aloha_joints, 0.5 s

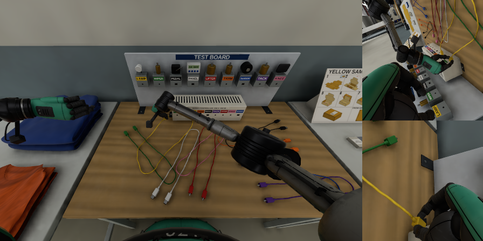R joints 61 -1 -68 58 26 -57 0, 604 88 74, 28 -32 -90, 63 77 -8, 2, tips 14 35 123, 16 59 125, 7 45 63, -10 43 56, -22 42 51. L joints -1 53 20 98 116 -72 -143, 490 361 249, 88 -29 -38, 34 94 6, 15, tips 15 -25 124, 15 -67 125, 6 -44 74, -10 -40 66, -21 -39 60. Torso joints 313. Base. Head 0 43. Camera 108 0 570, 69 0 -73, 0 -100 0
[-0.015, 0.928, 0.344, 1.717, 2.025, -1.250, -2.502, 0.16, 0.015, -0.025, 0.124, 0.015, -0.067, 0.125, 0.006, -0.044, 0.074, -0.010, -0.040, 0.066, -0.021, -0.039, 0.060, 1.064, -0.025, -1.192, 1.006, 0.459, -1.001, 0.006, 0.02, 0.014, 0.035, 0.123, 0.016, 0.059, 0.125, 0.007, 0.045, 0.063, -0.010, 0.043, 0.056, -0.022, 0.042, 0.051, 0.313, 0.000, 0.000, 0.000, 0.000, 0.752]

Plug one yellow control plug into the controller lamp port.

[-0.015, 0.928, 0.345, 1.716, 2.025, -1.250, -2.502, 0.16, 0.015, -0.026, 0.124, 0.015, -0.068, 0.125, 0.006, -0.044, 0.073, -0.010, -0.040, 0.066, -0.021, -0.039, 0.060, 1.183, -0.093, -1.349, 0.823, 0.846, -0.788, -0.364, 0.00, 0.020, 0.067, 0.108, 0.022, 0.026, 0.107, 0.007, 0.045, 0.063, -0.010, 0.043, 0.056, -0.022, 0.042, 0.051, 0.313, 0.000, 0.000, 0.000, 0.000, 0.752]
